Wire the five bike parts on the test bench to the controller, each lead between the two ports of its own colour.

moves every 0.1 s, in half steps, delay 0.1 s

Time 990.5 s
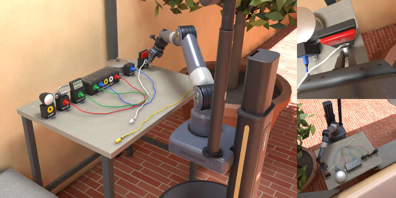C529 R495722767458586530558500581013e541649673

R470498519
hold
hold
hold
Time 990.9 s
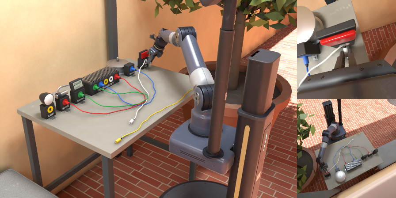C529 R495722767459587528558501581013e540651673

hold
R467496518
R464496520
R462496521
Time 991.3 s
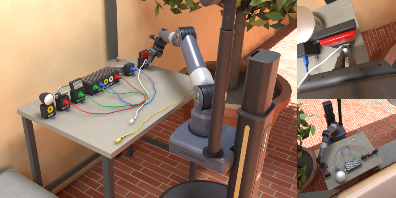C529 R494722767459587528559501581013e540651674

R462494521
hold
hold
hold
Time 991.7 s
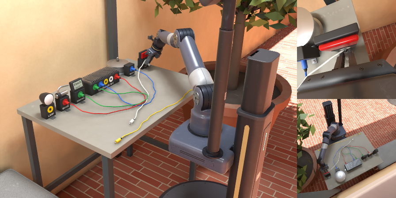C529 R492724769459587529559501581014e539653675

hold
R488486505
R496490501
R499494498
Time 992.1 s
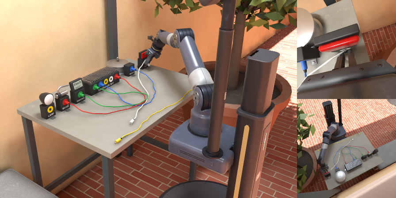C529 R491724769459586529559501581013e539653675

R499496498
R498496500
hold
hold
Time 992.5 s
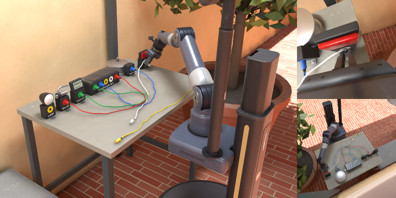C529 R492725769457585531559500581013e540651674

R508488492
R518480484
R524484479
R525492482
